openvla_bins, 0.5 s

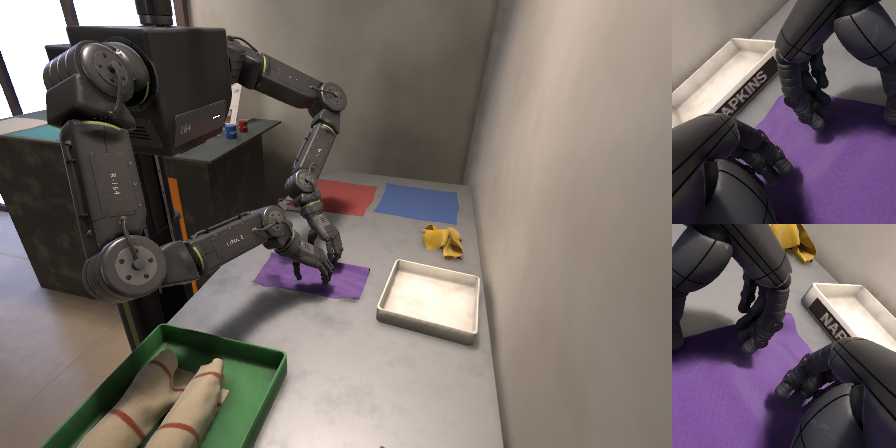R -60 126 924, -3 80 59, 99 -7 13, 46, tips 12 10 105, 18 69 106, 3 68 105, -11 69 102, -23 71 92. L -41 90 992, -10 93 36, -79 -29 54, 46, tips 12 -10 104, 17 -68 105, 3 -68 105, -11 -69 102, -23 -70 92. Base. Camera 1383, 3 -88 -48

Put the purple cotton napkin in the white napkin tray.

128 139 134 128 128 128 146 128 128 128 128 128 128 128 128 128 128 128 128 128 128 128 128 139 133 128 128 128 145 128 128 128 128 128 128 128 128 128 128 128 128 128 128 128 128 128 128
